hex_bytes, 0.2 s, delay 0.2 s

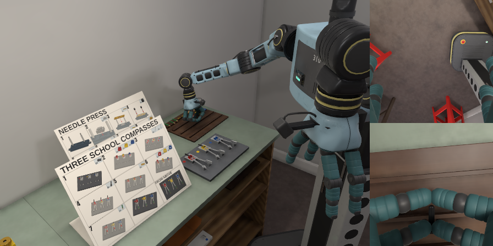R 21 772 1314, 19 97 -18, -70 0 -72, 0, tips 19 -6 109, 19 7 108, -19 8 109, -19 -8 109. L 208 346 388, 0 100 0, -17 0 99, 112, tips 19 66 131, 19 -66 131, -19 -66 131, -19 66 131. Base. Camera 814, -2 51 86, 100 5 0

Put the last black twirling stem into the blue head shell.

84C81E7FA7857FF9C8FFF800800800800800800800800800800800800800800800800800800000800800800800800800800800800800800800800800800
